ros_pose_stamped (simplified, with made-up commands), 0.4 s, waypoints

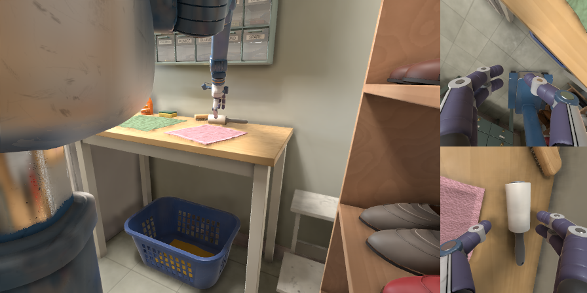R 727 -405 876, 40 -11 -91, 79 -46 41, 68, tips 0 -43 146, 12 42 147, -12 42 147. L 657 226 923, 0 0 -100, 0 -100 0, 31, tips 0 25 146, 12 -23 147, -12 -23 147. Camera -317 -176 1019, 93 -22 -29, -22 -98 2
right_pose: {position: {x: 0.7275, y: -0.4048, z: 0.8755}, orientation: {x: 0.840, y: 0.498, z: 0.148, w: 0.153}}
right_gripper: {position: 0.0682}
right_thumb: {thumb_x: 0.0000, thumb_y: -0.0432, thumb_z: 0.1456}
right_index: {index_x: 0.0115, index_y: 0.0421, index_z: 0.1466}
right_middle: {middle_x: -0.0115, middle_y: 0.0421, middle_z: 0.1466}
left_pose: {position: {x: 0.6569, y: 0.2255, z: 0.9228}, orientation: {x: 1.000, y: 0.000, z: -0.001, w: 0.000}}
left_gripper: {position: 0.0309}
left_thumb: {thumb_x: 0.0000, thumb_y: 0.0246, thumb_z: 0.1457}
left_index: {index_x: 0.0115, index_y: -0.0233, index_z: 0.1467}
left_middle: {middle_x: -0.0115, middle_y: -0.0233, middle_z: 0.1467}

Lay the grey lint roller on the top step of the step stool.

right_pose: {position: {x: 0.7535, y: -0.4118, z: 0.8463}, orientation: {x: 0.840, y: 0.499, z: 0.150, w: 0.154}}
right_gripper: {position: 0.0683}
right_index: {index_x: 0.0115, index_y: 0.0424, index_z: 0.1466}
right_middle: {middle_x: -0.0115, middle_y: 0.0424, middle_z: 0.1466}
left_pose: {position: {x: 0.6572, y: 0.2255, z: 0.9224}, orientation: {x: 1.000, y: 0.000, z: -0.001, w: 0.000}}
left_gripper: {position: 0.0310}
left_thumb: {thumb_x: 0.0000, thumb_y: 0.0246, thumb_z: 0.1460}
left_index: {index_x: 0.0115, index_y: -0.0237, index_z: 0.1468}
left_middle: {middle_x: -0.0115, middle_y: -0.0237, middle_z: 0.1468}
